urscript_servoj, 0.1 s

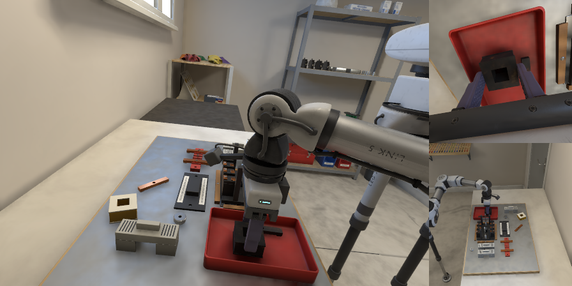R joints -88 100 80 113 77 95 -25, 624 220 69, 0 0 -100, -3 -100 0, 53. Torso joints 555. Base. Camera 706 539 364, 0 -93 -38, -99 -5 10
servoj([-1.5285, 1.7369, 1.3952, 1.9757, 1.3486, 1.6638, -0.4440])
rq_move(131)
set_torso([0.555])
set_base([0.000, 0.000, 0.0000])

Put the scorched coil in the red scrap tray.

servoj([-1.5287, 1.7287, 1.4096, 1.9812, 1.3624, 1.6541, -0.4455])
rq_move(96)
